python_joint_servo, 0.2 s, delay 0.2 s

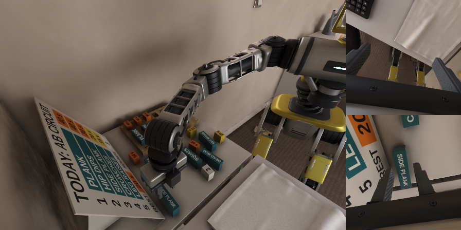R joints 79 31 -72 42 -105 91 116, 597 -333 66, -1 0 -100, -96 29 1, 36. L joints 122 28 -102 81 -63 98 -128, 472 133 308, 0 0 -100, 0 -100 0, 110. Torso joints 310. Base. Camera 801 -174 521, -67 -44 -60, -55 84 0
right.servo_j([1.373, 0.541, -1.260, 0.727, -1.837, 1.585, 2.024])
right.gripper.move(0.036)
left.servo_j([2.133, 0.488, -1.776, 1.409, -1.097, 1.719, -2.238])
left.gripper.move(0.110)
torso.move(0.310)
base.move(0.000, 0.000, 0.000)

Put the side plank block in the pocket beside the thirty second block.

right.servo_j([1.374, 0.497, -1.260, 0.668, -1.842, 1.567, 2.058])
